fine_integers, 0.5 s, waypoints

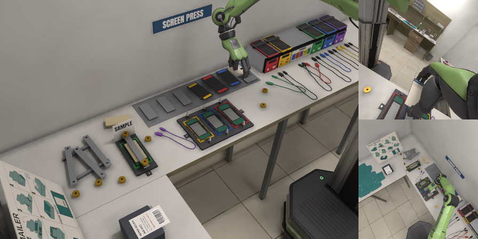R 443 -439 259, -2 4 -100, 3 100 4, 73, tips 15 2 124, 24 90 125, 6 91 125, -10 41 59. Base. Camera 1258 428 1128, -37 -61 -70, -85 53 -1
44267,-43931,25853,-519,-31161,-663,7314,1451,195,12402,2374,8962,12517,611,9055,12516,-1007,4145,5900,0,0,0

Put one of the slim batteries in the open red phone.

44272,-43936,20301,-520,-31161,-672,5815,1652,795,12502,2303,8513,12498,612,8852,12509,-1008,4147,5892,14,0,4
